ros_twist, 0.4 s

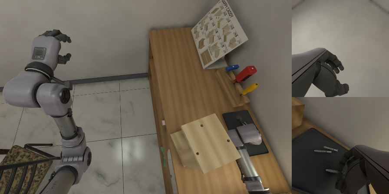R 319 -565 792, -1 0 -100, 2 -100 0, 0, tips 16 37 108, 21 53 109, 5 44 65, -12 41 58, -27 39 53. L 580 293 1212, 74 4 -67, -67 9 -74, 36, tips 15 -21 124, 23 -72 125, 5 -73 125, -13 -72 122, -34 -74 110. Base. Head 0 66. Camera 220 0 1570, 41 0 -91, 0 -100 0

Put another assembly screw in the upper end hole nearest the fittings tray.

right_twist: {linear: {x: 0.000, y: 0.000, z: 0.067}, angular: {x: 0.00, y: 0.00, z: 0.00}}
right_gripper: {position: 0.000}
right_thumb: {thumb_x: 0.000, thumb_y: 0.000, thumb_z: 0.000}
right_index: {index_x: 0.000, index_y: 0.000, index_z: 0.000}
right_middle: {middle_x: 0.000, middle_y: 0.000, middle_z: 0.000}
right_ring: {ring_x: 0.000, ring_y: 0.000, ring_z: 0.000}
right_little: {little_x: 0.000, little_y: 0.000, little_z: 0.000}
left_twist: {linear: {x: 0.000, y: 0.000, z: 0.000}, angular: {x: 0.00, y: 0.00, z: 0.00}}
left_gripper: {position: 0.036}
left_thumb: {thumb_x: 0.000, thumb_y: 0.000, thumb_z: 0.000}
left_index: {index_x: 0.000, index_y: 0.000, index_z: 0.000}
left_middle: {middle_x: 0.000, middle_y: 0.000, middle_z: 0.000}
left_ring: {ring_x: 0.000, ring_y: 0.000, ring_z: 0.000}
left_little: {little_x: 0.000, little_y: 0.000, little_z: 0.000}
cmd_vel: {linear: {x: 0.000, y: 0.000}, angular: {z: 0.000}}
head: {pan: 0.00, tilt: 0.00}
